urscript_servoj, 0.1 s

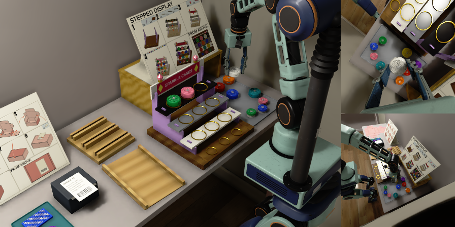R joints 25 25 -5 100 2 55 4, 464 -237 184, 1 -1 -100, 57 82 0, 54. Torso joints 345. Base. Camera -510 1113 1206, 56 -56 -61, -71 -70 -1
servoj([0.4372, 0.4339, -0.0808, 1.7368, 0.0410, 0.9582, 0.0690])
rq_move(156)
set_torso([0.345])
set_base([0.000, 0.000, 0.0000])

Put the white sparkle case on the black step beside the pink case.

servoj([0.3938, 0.3664, -0.0373, 1.7922, 0.0200, 0.9776, 0.0059])
rq_move(163)
